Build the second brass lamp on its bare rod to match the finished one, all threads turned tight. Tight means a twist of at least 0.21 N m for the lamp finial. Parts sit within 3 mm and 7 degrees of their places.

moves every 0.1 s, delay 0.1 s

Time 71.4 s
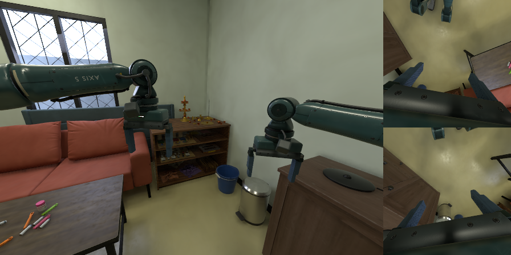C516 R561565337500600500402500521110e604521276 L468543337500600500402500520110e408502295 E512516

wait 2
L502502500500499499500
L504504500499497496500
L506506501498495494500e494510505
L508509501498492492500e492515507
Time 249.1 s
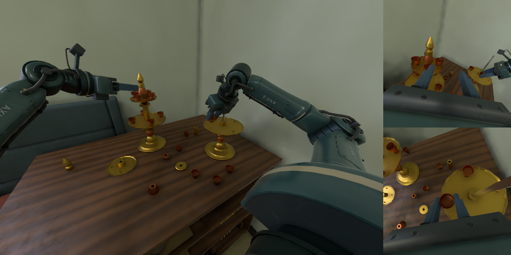C528 R521557381475584548589500546032e595544324 L443521373551525582585500447060e410543262 E461529

R500505500
hold
hold
hold
R500504500
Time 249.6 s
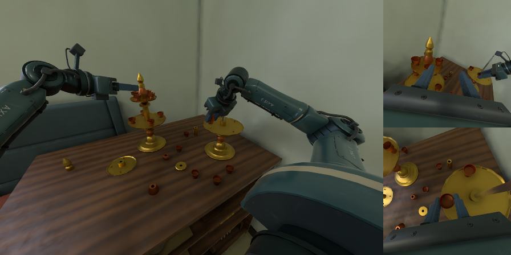C528 R520559382475584548589500545032e595544325 L443521373551525582585500447060e410543262 E461529

R500508500
R500510500
R500509500
R501508500
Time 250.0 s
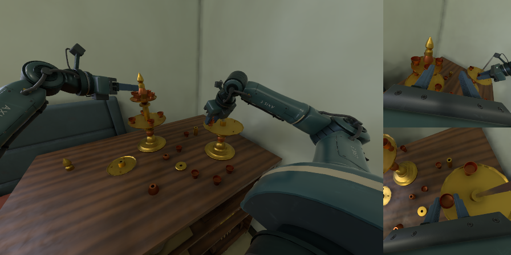C528 R520562382475584548589500545032e596543323 L443521373551525582585500447060e410543262 E461529

R501508500
R500507500
R500505500
hold
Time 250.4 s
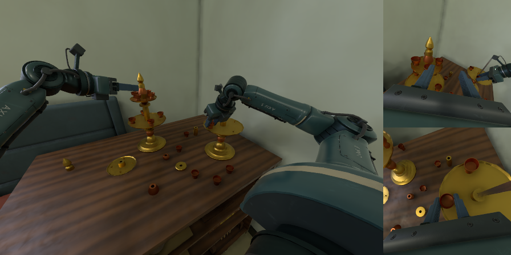C528 R520565382475584548589500545032e598542322 L443521373551525582585500447060e410543262 E461529

R500501500
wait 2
R500501500500500500512
R500500500
R500495499
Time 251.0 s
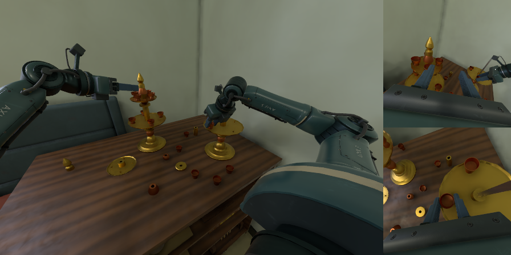C528 R520566382475584548589500545037e598542322 L443521373551525582585500447060e410543262 E461529

R501488498
R503482493500498500500
R505479486500496500500
R510485472500492500500e519478476
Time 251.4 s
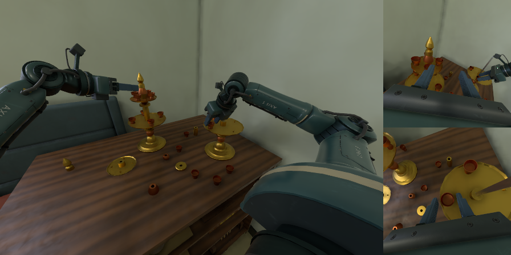C528 R521561380475584548589500546044e598542322 L443521373551525582585500447060e410543262 E461529

R514493460500488500505e530466456
R518499452500485500500e532466443
R519503451499484500500
R520509455499482501500
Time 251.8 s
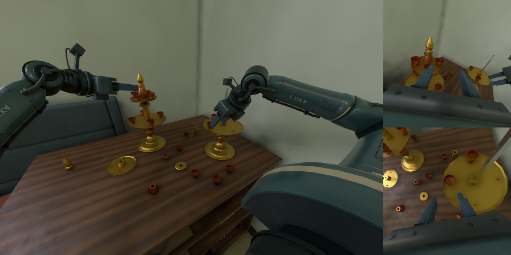C528 R526557365468584544580499560049e608530306 L443521373551524582585500447060e410543262 E461529

R520516461499481501500
R519524473499481500500
R519531484500481500500
R519537495500481500500
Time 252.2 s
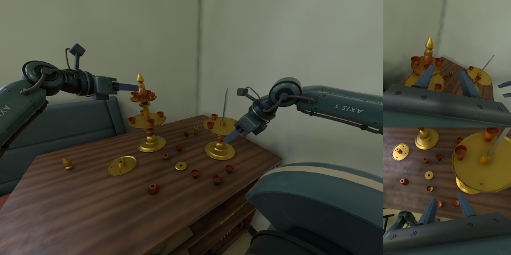C528 R535564349457584534561500579049e616527283 L443521373551524582585500447060e410543262 E461529

R519541502500482500500
R515540505500484499500
R510538505500487499500
R504533504500491499500e500508510
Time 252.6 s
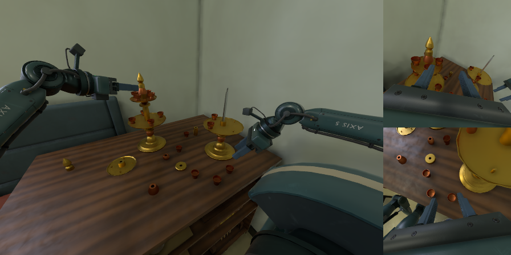C528 R542580349450584522539500592049e617530278 L443521373551525582585500447060e410543262 E461529

R499526503
R498517502500499500500
R498511500
hold
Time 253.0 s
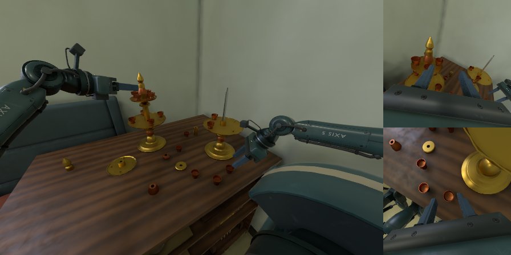C528 R543592350449584517531500595049e617533282 L443521373551525582585500447060e410543262 E461529

hold
hold
R498503501
R496508503
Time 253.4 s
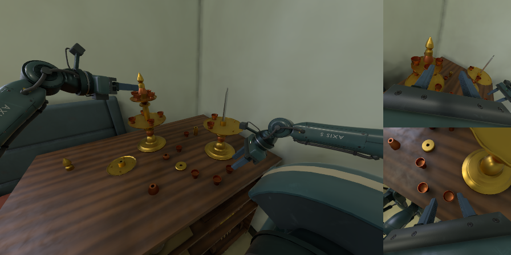C528 R542593350449584517531500595049e617532283 L443521373551525582585500447060e410543262 E461529

R493514504
R491518504
R494519503
R498517501
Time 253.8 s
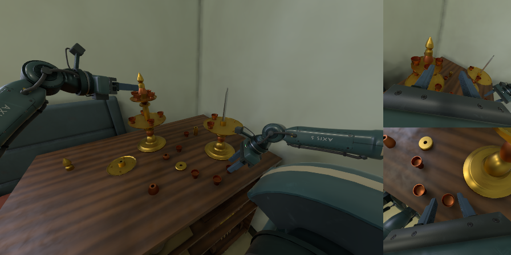C528 R539599351448584517531500595049e616533287 L443521373551525582585500447060e410543262 E461529

R500513500
R500508500
hold
hold
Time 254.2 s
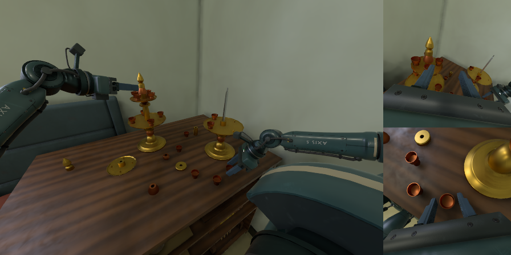C528 R539604352449584517531500595049e615533289 L443521373551525582585500447060e410543262 E461529

R500500500500500500460
R500500500500500500460
R500500500500500500460
R500500500500500500463
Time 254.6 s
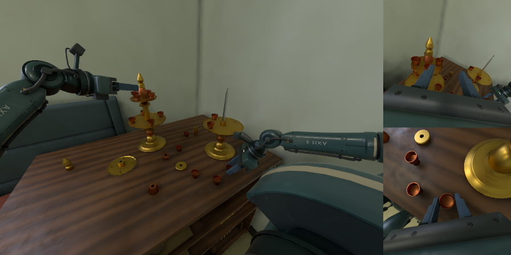C528 R539604352449584517531500595033e615533290 L443521373551525582585500447060e410543262 E461529

hold
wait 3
R500495498
R501488495
R502477491
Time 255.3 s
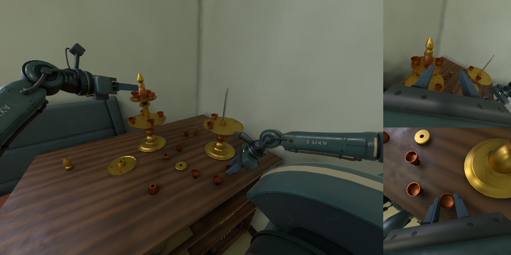C528 R539603351449584517531500595032e615533289 L443521373551525582585500447060e410543262 E461529

R502467490e504499481
R503458494e505501481
R505452499e503502487
R506449504
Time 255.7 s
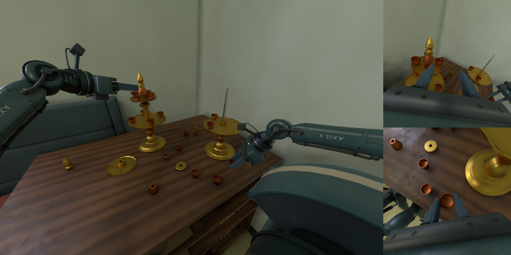C528 R540590348449584517532500595032e617532282 L444521373551525582585500447060e410543262 E461529

R506448507
R506449511
R507451516500499500500
R508457526500497500500
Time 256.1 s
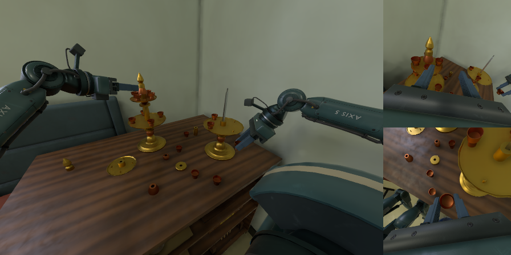C528 R543568351449584517532500595032e617532282 L443521373551525582585500447060e410543262 E461529

R508467536500496500500e490507540
R508480545500495500500e486508545
R509490550500495500500e482508546
R509499552500495500500
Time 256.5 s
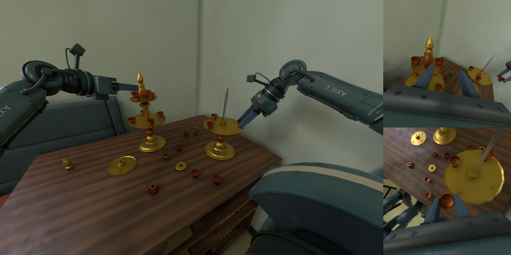C528 R547553365448584514526500597032e613534297 L443521373551525582585500447060e410543262 E461529

R508504551501494500500
R507505547501495499500
R506506542501496499500
R505509532501497499500
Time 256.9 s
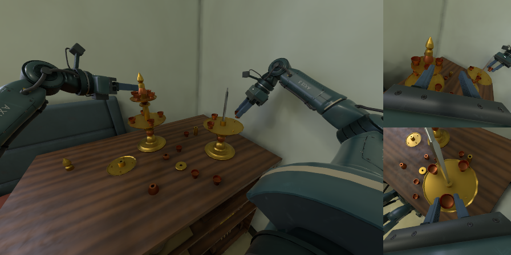C528 R550553386446584509518501598032e602539316 L443521373551525582585500447060e410543262 E461529

R503511523501498499500
R502511513501499499500
R501509505
R501505501500500500500
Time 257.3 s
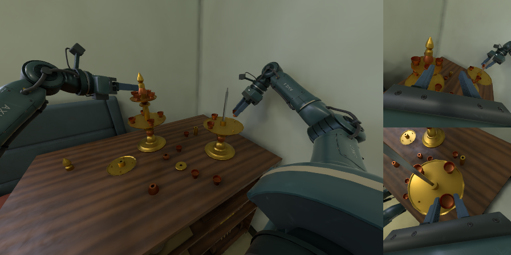C528 R551557396447584507514500599032e595542325 L443521373551525582585500447060e410543262 E461529

hold
hold
hold
R500504500
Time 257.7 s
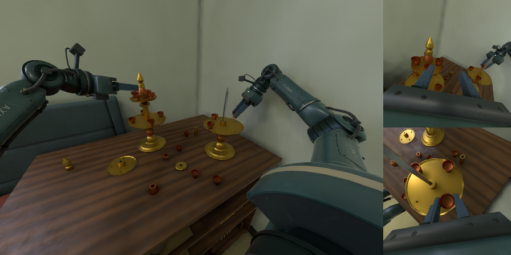C528 R552559396447584507514500599032e595542325 L443521373551525582585500447060e410543262 E461529

R500508500
R501510500
R501509500
R500509500
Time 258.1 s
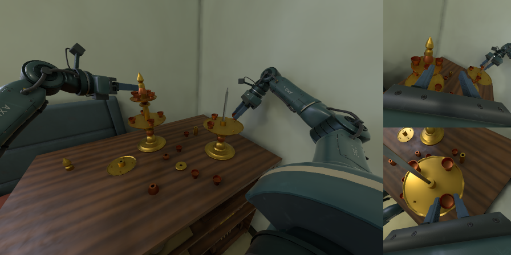C528 R552562396447584507514500599032e596542324 L443521373551525582585500447060e410543262 E461529

R500508500
R500506500
R500504500
R500503500
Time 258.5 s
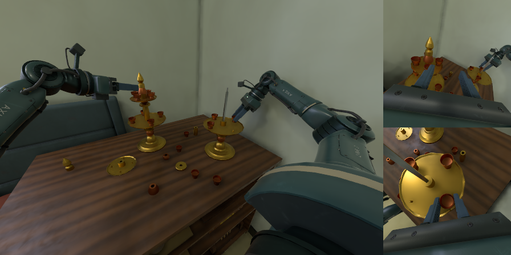C528 R552565397447584507514500599032e597542323 L443521373551525582585500447060e410543262 E461529

hold
hold
R500501500500500500512
hold
hold
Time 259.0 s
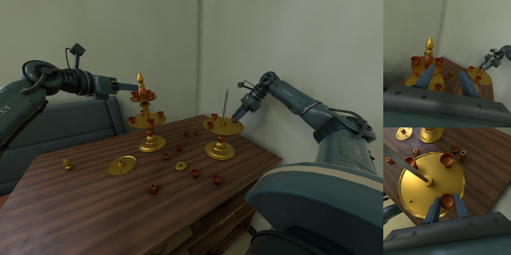C528 R552565397446584508514500599037e597542322 L443521373551525582585500447060e410543262 E461529

hold
R501496500
R501491500
R501485496500499500500
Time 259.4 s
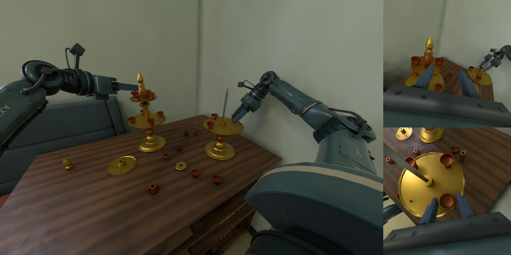C528 R552564397446584508514500599044e597542322 L443521373551525582585500447060e410543262 E461529

R500479490500497500500
R498480478500494500500
R494487465500490500500
R491494453500487500505
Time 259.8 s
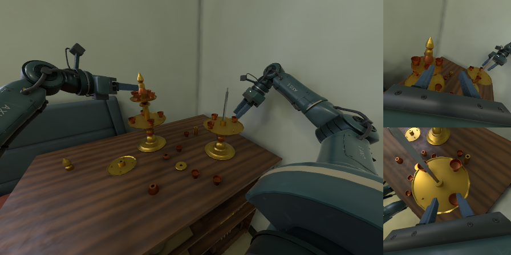C528 R552557390446584504508500600044e598541322 L443521373551525582585500447060e410543262 E461529

R490498447500485500500
R489499444499484500500e520488469
R489499443499484500500e516493473
R488502444499484501500
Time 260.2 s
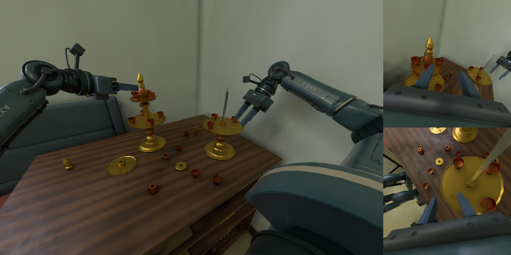C528 R547556368447585493486500599049e607536309 L444521373551525582585500447060e410543262 E461529

R486507446499485501500
R483517452499487500500
R479529461499490500500
R477540471499493501500
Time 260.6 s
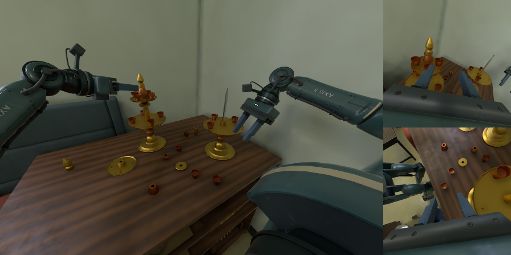C528 R541561346450585483467500594049e612533299 L444521373551525582585500447060e410543262 E461529

R477545481
R479546489500499500500
R481543492
R485538494
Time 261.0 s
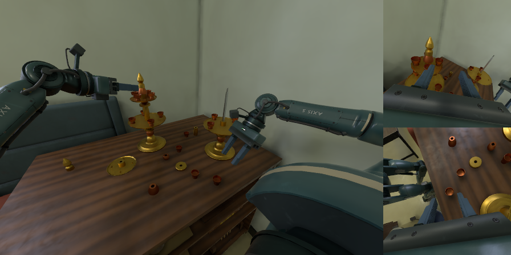C528 R532578339450584480463500593049e613532297 L443521373551525582585500447060e410543262 E461529

R489530495
R492522496
R495514498
R498508500
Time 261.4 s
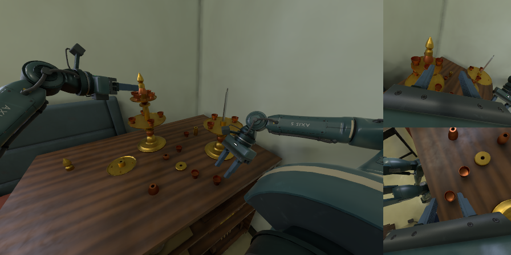C528 R527592337450584480462500593049e611533300 L443521373551525582585500447060e410543262 E461529

hold
R500500500
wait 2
R498503500
R495508500
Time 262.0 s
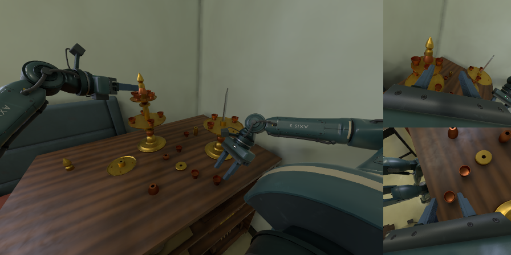C528 R526593337450584480463500593049e611533301 L443521373551525582585500447060e410543262 E461529

R492514499
R491518499
R494519499
R497517500
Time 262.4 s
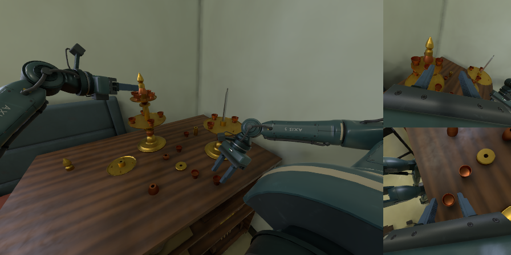C528 R524597336450584480463500593049e610534304 L443521373551525582585500447060e410543262 E461529

R500513500
R500508500
hold
hold
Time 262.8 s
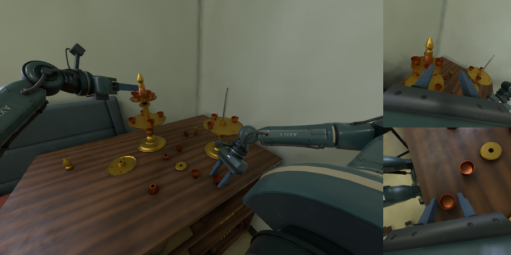C528 R523604336450584480463500593049e609535306 L443521373551525582585500447060e410543262 E461529

R501500500500500500460
R501500500500500500460
R500500500500500500460
R500500500500500500461
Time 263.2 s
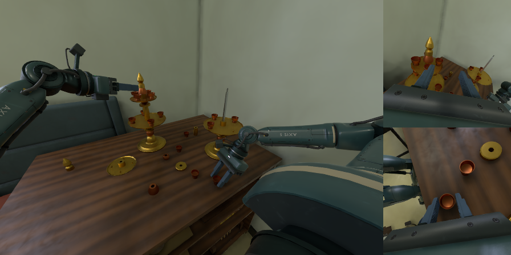C528 R523604336450584480463500593035e609534306 L443521373551525582585500447060e410543262 E461529

hold
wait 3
R499496498
R499489495
R500479491e506500489
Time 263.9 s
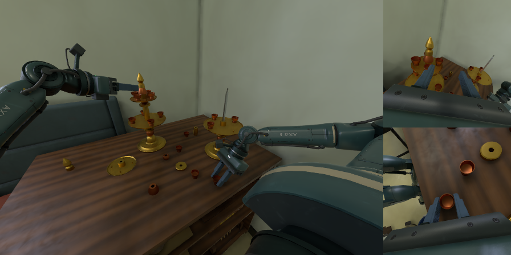C528 R523604336450584480463500593032e609534306 L443521373551525582585500447060e410543262 E461529

R502469489e509498483
R509462490
R517458493
R523455498500501500500
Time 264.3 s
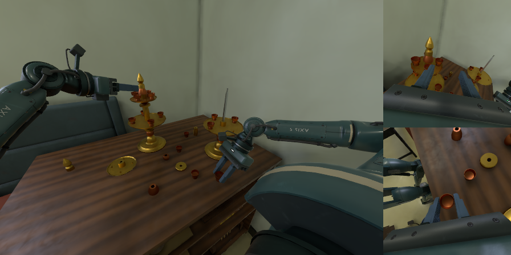C528 R524592332450584480463500593032e612533299 L443521373551525582585500447060e410543262 E461529

R526455504500502500500
R524459515499505500500
R520464528499508501500
R515471540500511500500
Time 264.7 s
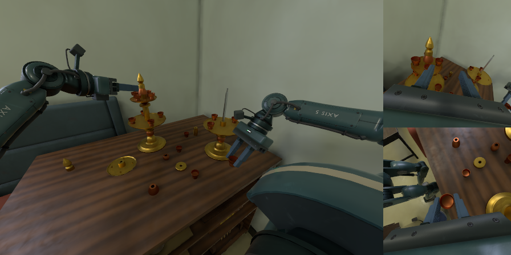C528 R533575333450585482465499594032e615531290 L443521373551524582585500447060e410543262 E461529

R511477546500514500500
R509481548500515500500
R508483548500514500500e491507525
R507485545501513500500e490509525
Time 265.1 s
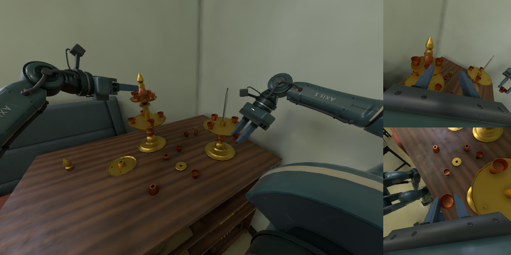C528 R540563350447584490482500598032e613532297 L443521373551525582585500447060e410543262 E461529

R506487540501512500500
R505493531500510500500
R504499523500507500500
R502504513
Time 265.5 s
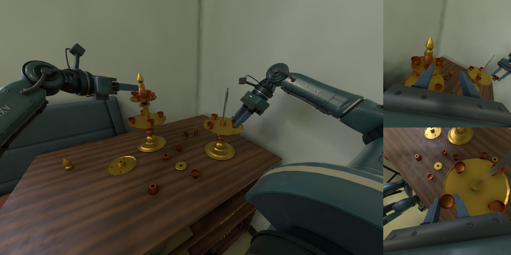C528 R543557369446584501502500600032e608534307 L443521373551525582585500447060e410543262 E461529

R501506505501502499500
hold
hold
R500500500
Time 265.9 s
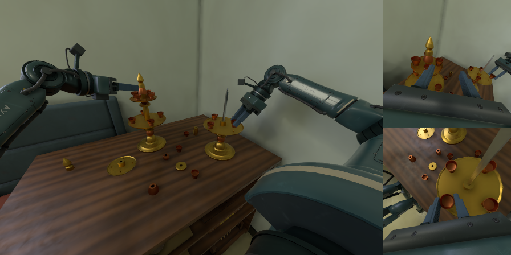C528 R543559372446584503506500600032e608535308 L443521373551525582585500447060e410543262 E461529

hold
R500501500
R500505500
R500509500
R501510500
R501509501
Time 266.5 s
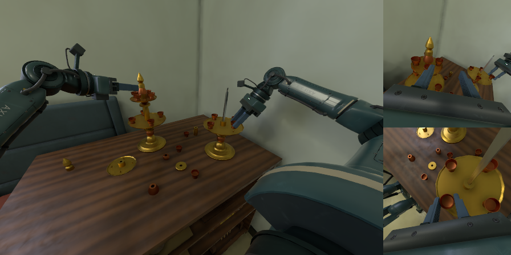C528 R543561372446584503506500600032e608534307 L443521373551525582585500447060e410543262 E461529

R500508500
R499508500
R500507500
R500505500
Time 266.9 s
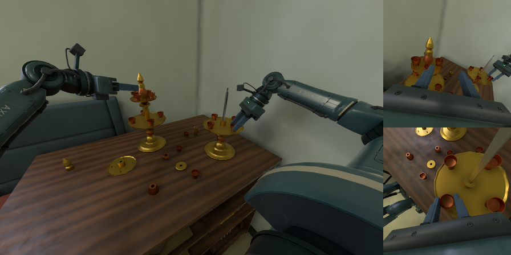C528 R543564372446584503506500600032e609534306 L443521373551525582585500447060e410543262 E461529

R500502500
hold
hold
R500502500500500500512
R500501500
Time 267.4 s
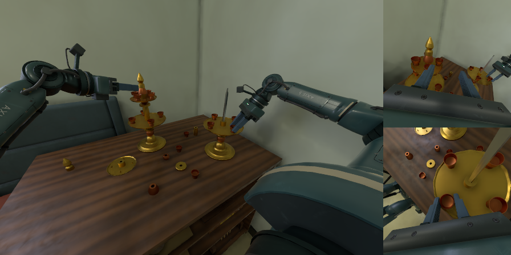C528 R543565372446584503506500600032e609534306 L443521373551525582585500447060e410543262 E461529

R501495500
R502487500
R503479499500501502500
R504475498500502504500
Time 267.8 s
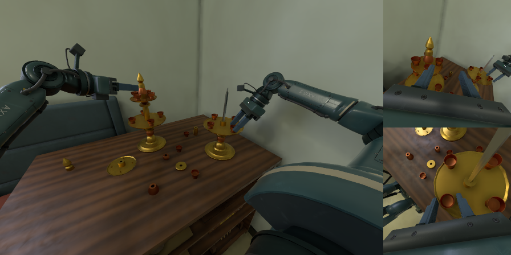C528 R544564372446584503506500600044e609534306 L443521373551525582585500447060e410543262 E461529

R506474495501505509500
R507475493502507513500
R508477492502509515500
R508479492502509516500
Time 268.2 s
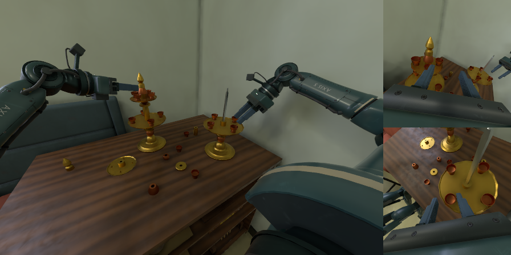C528 R546552370437577508512499599044e611533301 L443521373551525582585500447060e410543262 E461529

R508480492503509517500
R508480492504509517500
R509479491504509516500
R509479492505509515500
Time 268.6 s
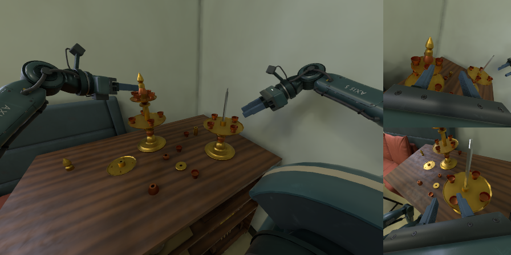C528 R550544367422559521526500597044e616533287 L443521373551525582585500447060e410543262 E461529

R509479492506509516500
R509479492506509516500e504518474
R510479492506509515500e503520475
R510479492506508515500
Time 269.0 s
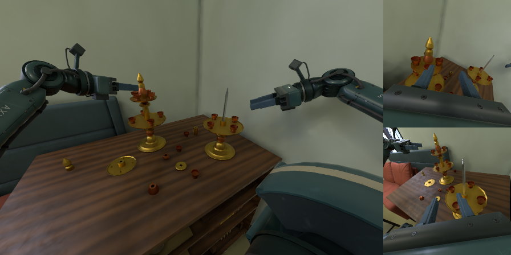C528 R554534363415538536539500592044e618538275 L443520373551525582585500447060e410543262 E461529

R510481493507508514500
R509484494506507512500
R507486495505506509500
R505489496504504507500
